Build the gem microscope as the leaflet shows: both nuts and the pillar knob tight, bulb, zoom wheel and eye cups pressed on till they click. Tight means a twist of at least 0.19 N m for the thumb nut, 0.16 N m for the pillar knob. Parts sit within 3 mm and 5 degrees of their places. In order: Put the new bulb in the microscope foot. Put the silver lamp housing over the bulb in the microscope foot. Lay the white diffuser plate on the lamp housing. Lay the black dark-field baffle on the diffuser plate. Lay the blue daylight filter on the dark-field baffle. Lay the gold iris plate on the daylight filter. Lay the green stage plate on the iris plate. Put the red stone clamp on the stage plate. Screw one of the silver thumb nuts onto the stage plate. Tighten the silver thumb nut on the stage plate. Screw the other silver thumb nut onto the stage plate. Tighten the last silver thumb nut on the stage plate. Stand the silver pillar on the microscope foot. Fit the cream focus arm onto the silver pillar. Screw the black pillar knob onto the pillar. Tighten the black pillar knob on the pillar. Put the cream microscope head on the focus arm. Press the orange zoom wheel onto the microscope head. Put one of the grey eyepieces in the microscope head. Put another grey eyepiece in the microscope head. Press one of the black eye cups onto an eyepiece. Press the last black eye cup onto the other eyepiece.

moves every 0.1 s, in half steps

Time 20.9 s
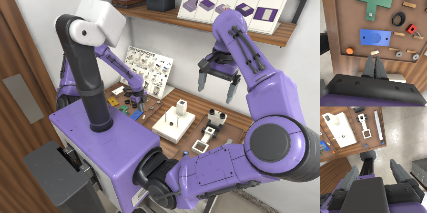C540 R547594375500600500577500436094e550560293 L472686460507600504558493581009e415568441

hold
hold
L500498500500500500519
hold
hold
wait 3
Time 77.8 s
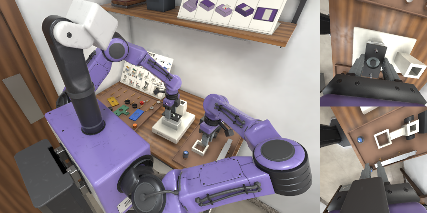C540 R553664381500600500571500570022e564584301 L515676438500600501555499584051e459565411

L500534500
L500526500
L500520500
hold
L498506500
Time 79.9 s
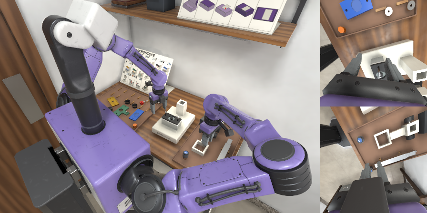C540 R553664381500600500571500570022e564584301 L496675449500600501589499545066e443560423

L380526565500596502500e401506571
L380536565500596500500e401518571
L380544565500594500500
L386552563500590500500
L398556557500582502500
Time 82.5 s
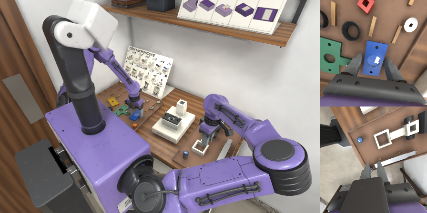C540 R553664381500600500571500570022e564584301 L461703468501600500588499453066e420576449

hold
L500500500500500500460
L500500500500500500460
L500500500500500500460
L500500500500500500490
L500500500500500500490
L500500500500500500490
L500494500
L500486500
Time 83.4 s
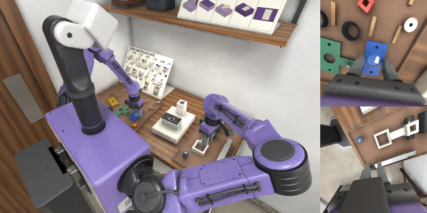C540 R553664381500600500571500570022e564584301 L461703468501600500588499453051e420576449

L500472500
L500456500
L500450500
L498452498
L498462500
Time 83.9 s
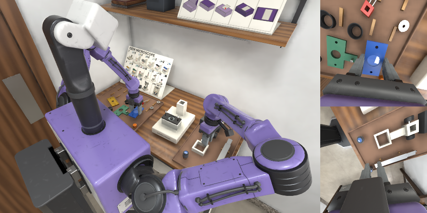C540 R553664381500600500571500570022e564584301 L461695468501600500588499453051e416572446

L500472500
L500482500
hold
hold
hold
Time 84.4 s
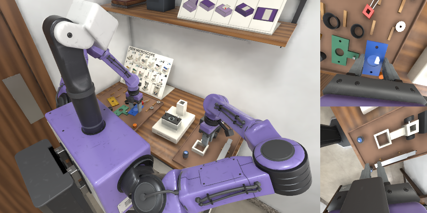C540 R553664381500600500571500570022e564584301 L461691468501600500588499453051e414570445

hold
L511480493500492500500
L529458485500480500500
L557436468500458502500
L583426453500436502500
L604424440500420502500
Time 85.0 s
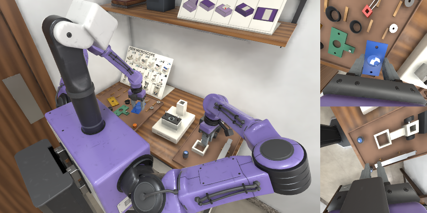C540 R553664381500600500571500570022e563584301 L468683464500600500595500469051e418565440

L616426435500412500500
L621434430500408500500
L623440430500404498500
L625450428500402500500
L627458426500402498500
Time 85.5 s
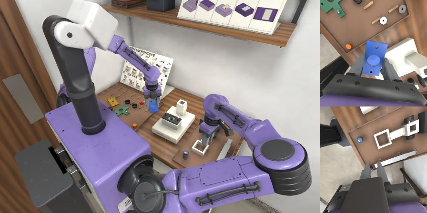C540 R553664381500600500571500570022e563584301 L492670451500600501595500532051e437558424

L629470426500402500500
L623480430500406498500
L600494443498422498500
L574506458500442498500
L544514475500466498500
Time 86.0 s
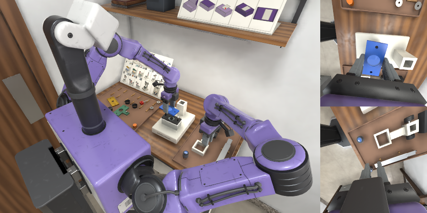C540 R554664381500600500572500570022e563584301 L514667439499600500561500579051e454561410

L521516488500482500500
hold
L502506500
hold
L500502500
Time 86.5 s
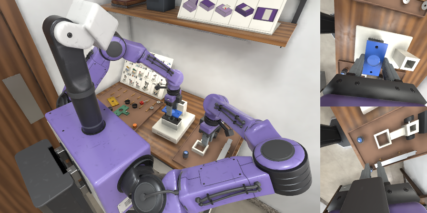C540 R553664381500600500571500570022e564584301 L517669437499600500554500584051e457563409

L500500500
L500500500
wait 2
L500502498500500498500
hold
L500506498
L500508498
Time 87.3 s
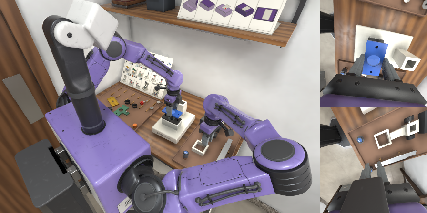C540 R553664381500600500571500570022e564584301 L517669437500600500554500584051e457563409

L498514498
L498520500
L498528500
L500536500e510514517
L500538500e510516519
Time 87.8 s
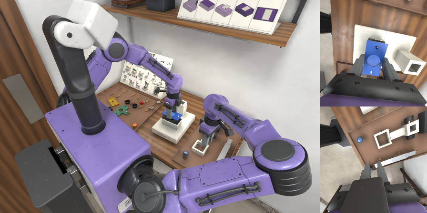C540 R553664381500600500571500570022e564584301 L517674437500600500554500584051e458565410

L500536500
L500540500
L500526500500500500500
L500514500
hold
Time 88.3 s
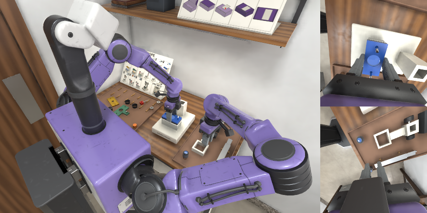C540 R554664381500600500571500570022e564584301 L517680437500600501554500584051e460567413

hold
hold
hold
L500500500500500500514
L500500500500500500509
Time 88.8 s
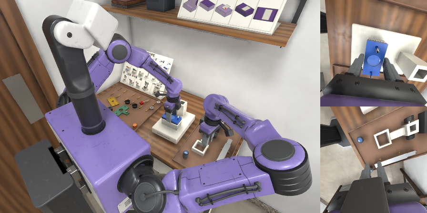C540 R553664381500600500571500570022e564584301 L517680437500600501554500584065e460567413

hold
L500500500
L500498500
L500492500
L496482502
L477472515500502498500
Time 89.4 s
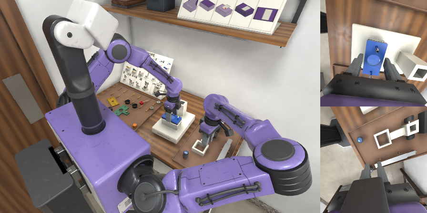C540 R553664381500600500571500570022e564584301 L517679437500600501554499584060e460567412

L455470529500504500500
L425482548500508500500
L402496565500510500506
L387510575500512500500
L382516577500514500500
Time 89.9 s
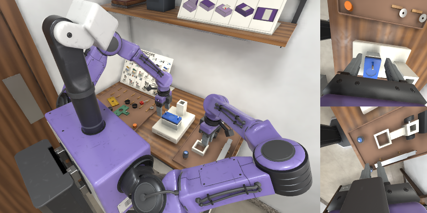C540 R553664381500600500571500570022e564584301 L503676446501600501559499581066e450562418

L380518577500514500500
L380516577500514500500
L380516577500514502500
L380516577500514502500
L380518577500514502500
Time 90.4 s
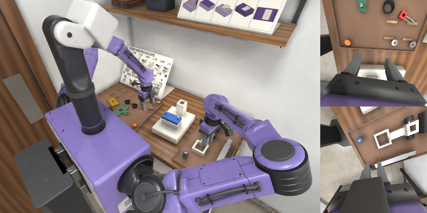C540 R553664381500600500571500570022e564584301 L479679462501600500566499575066e435560429

L380518577500512502500
L380518577500512502500
L382518577500514500500
L380518579500514500500
L380518579500514500500
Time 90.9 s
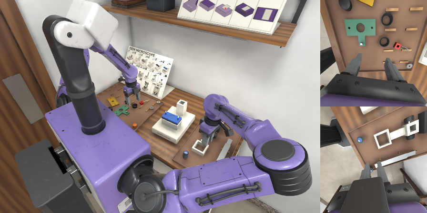C540 R553664381500600500571500570022e564584301 L455683477501600500573499568066e418563437

L380518579500514502500e427526530
L380518577500512502500
L382516577502512502500
L382516577502512502500
L387516575502512502500
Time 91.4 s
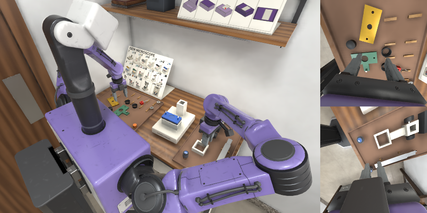C540 R553664381500600500571500570022e564584301 L432686492501600500579499562066e403569443

L395518568500512500500
L417520553500510500500
L440522539
L466520522
L483516512
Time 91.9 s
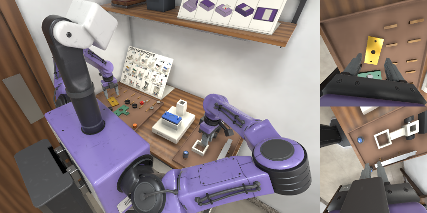C540 R553664381500600500571500570022e564584301 L416690502501600499582499557066e393577446

L494512505
hold
L500502500
hold
hold
hold
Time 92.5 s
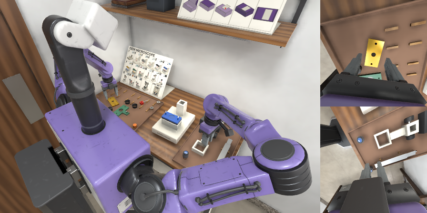C540 R553664381500600500571500570022e564584301 L415692503501600500582500557066e393578447

L502514498500502500500
L502528498
L502544498500502502500
L500550498
L500546498
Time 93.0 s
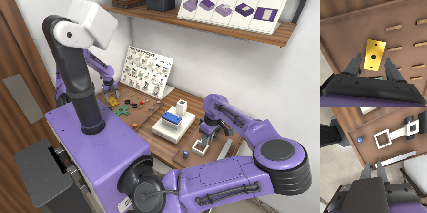C540 R553664381500600500571500570022e564584301 L415697503500600500583500556066e394581449

L500536498500500500500
L500524500
L500516500
hold
hold
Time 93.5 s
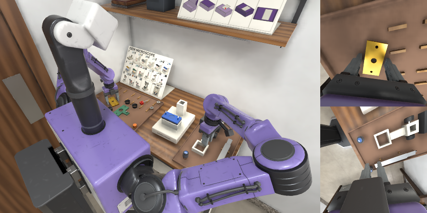C540 R553664381500600500571500570022e564584301 L415702502500600500583500556066e395584451

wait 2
L500500500500500500460
L500500500500500500460
L500500500500500500460
L500500500500500500490
L500500500500500500490
L500500500500500500490
L500494500
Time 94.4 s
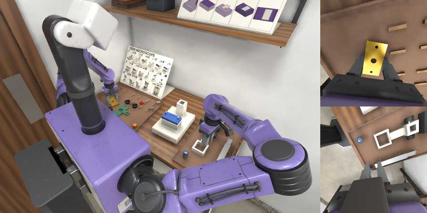C540 R553664381500600500571500570022e564584301 L415703503500600500583500556051e395584451

L500486500
L500472500
L500456498
L500448498
L500450498
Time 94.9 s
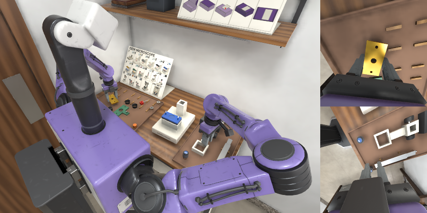C540 R553664381500600500571500570022e564584301 L415696503500600500583500556051e394581449

L500460498
L500472500
L500482502
hold
hold
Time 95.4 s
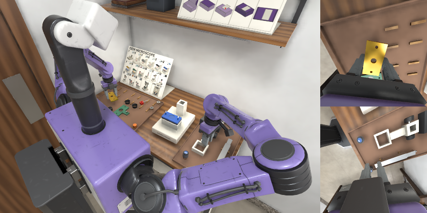C540 R553664381500600500571500570022e564584301 L415691503500600500583500556051e393577447

hold
hold
L513482491
L530466479500498500500
L560452459500494500500
L584450443500490500500
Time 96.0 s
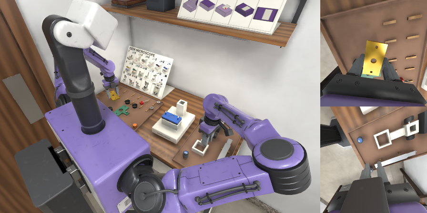C540 R553664381500600500571500570022e564584301 L420687499500600500582500557051e395574445

L605450430500488500500
L614452423500486500500
L618456421498486500500
L618460421498486500500
L618462419498486500500
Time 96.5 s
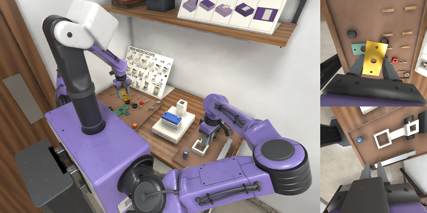C540 R553664381500600500572500570022e564584301 L443678485500600500576500565051e408563438

L620464419500488500500
L620466419500488500500
L622468418500486498500
L622470418500486498500
L622472418500486498500
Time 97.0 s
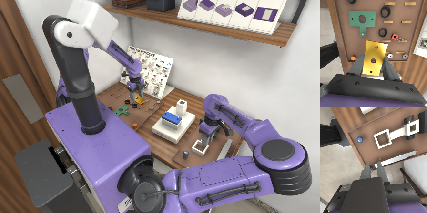C540 R553664381500600500571500570022e564584301 L467671469500600501570499572051e423557429

L622476418498486500500
L624478418498486500500
L626480418498486498500
L626482418500486498500
L624486416500486498500
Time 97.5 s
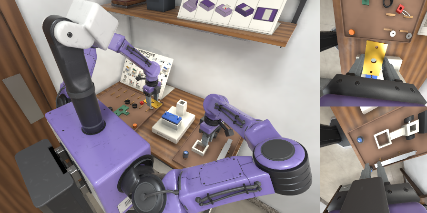C540 R553664381500600500571500570022e564584301 L492667454499600501562500578051e438556420

L624488418500488498500
L620490421500488498500
L611496428500488498500
L588502440500490498500
L564510457
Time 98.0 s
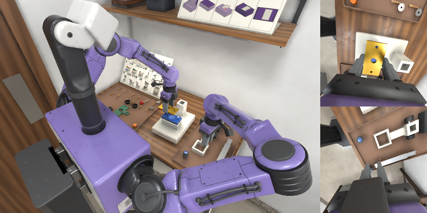C540 R554664381500600500571500570022e564584301 L513666440500600501556499583051e452560412

L537514474500496498500
L519514488
L508510495
hold
hold
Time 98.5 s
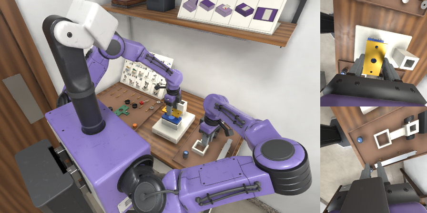C540 R553664381500600500571500570022e564584301 L517668437500600501555499584051e455562411

L500502500
hold
L500500500
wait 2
L500500498
L500502496498500502500
L498506496
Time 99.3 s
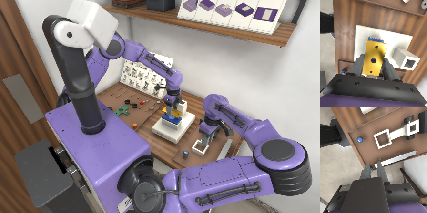C540 R553664381500600500572500570022e564584301 L517669437500600500555500584051e456562411

L498508498
L500512500e508506495
L500514500
L500522500
L500528500
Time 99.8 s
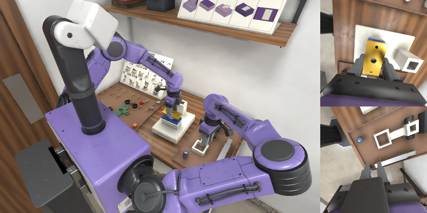C540 R553664381500600500571500570022e564584301 L517672437499600500555500584051e457564411

L500530500
L500528500
L500524500
L498518500
L498510500
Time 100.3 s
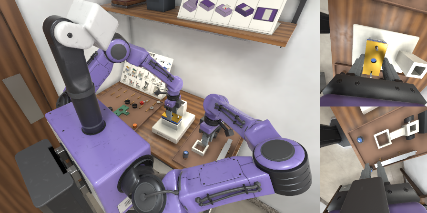C540 R553664381500600500571500570022e563584301 L517677437499600500555500584051e460566412

hold
hold
hold
L500502500500498500514
L500502500500500500509
hold
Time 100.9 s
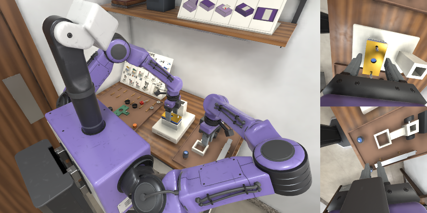C540 R553664381500600500571500570022e564584301 L517678437500600500555500584065e460567412

L500500500500500500500
L500494500
L500486500
L496464502
L489436505
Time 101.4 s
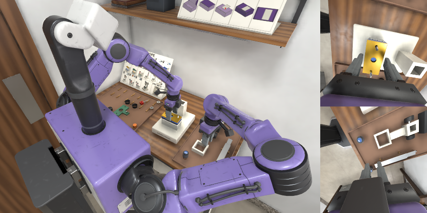C540 R553664381500600500571500570022e564584301 L517676437500600500555500584060e459566412

L464432518
L429458534
L399494549500502500480
L381522557
L374534560
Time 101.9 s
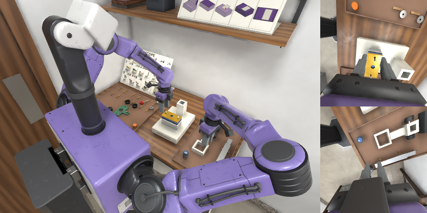C540 R553664381500600500571500570022e564584301 L503669444500600500555500583040e448559414

L374540560
L374540560
L374540560500502502500e450496540
L372540560
L372542560
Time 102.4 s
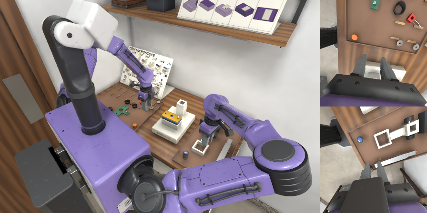C540 R553664381500600500571500570022e564584301 L478677456500600500556500583040e437557423

L372542560
L372542562
L376540560502502500500
L379538557
L397536547
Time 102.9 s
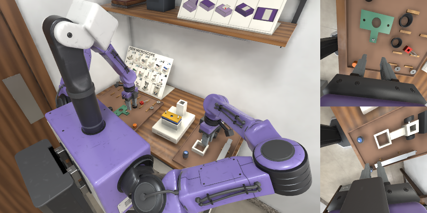C540 R553664381500600500571500570022e564584301 L453685467500600500557500582040e424560432

L423534536
L452530523
L475524515500500502500
L489516507
hold
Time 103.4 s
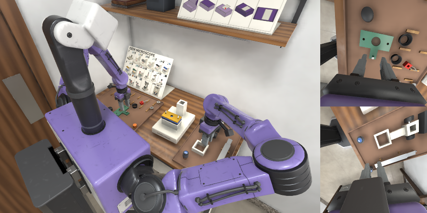C540 R553664381500600500571500570022e564584301 L443691472500600500557500582040e419563437

L498504500
hold
hold
hold
L502514498
L502530496500502500500
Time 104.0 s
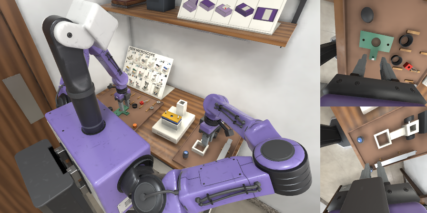C540 R553664381500600500571500570022e564584301 L443692472500600500557500582040e420564438

L502544496
L502550498
L500544500
L500536500
L500524498
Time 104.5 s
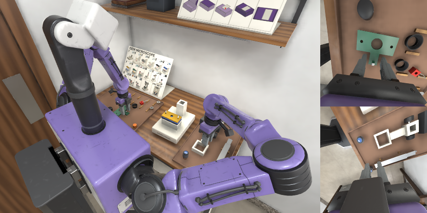C540 R553664381500600500571500570022e564584301 L443700472500600500558500582040e423569443

L500516500502500500500
hold
L500504500
hold
hold
hold
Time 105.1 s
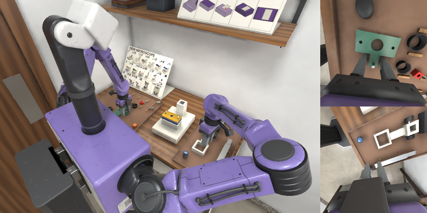C540 R553664381500600500571500570022e564584301 L443703472500600501558500582040e425571444

L500500500500500500460
hold
hold
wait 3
L500494500
L500486500
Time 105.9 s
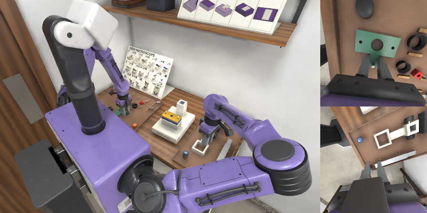C540 R553664381500600500571500570022e564584301 L443703472499600501558500582025e425571444

L500472500
L500456500
L500448498
L500450498
L500460498
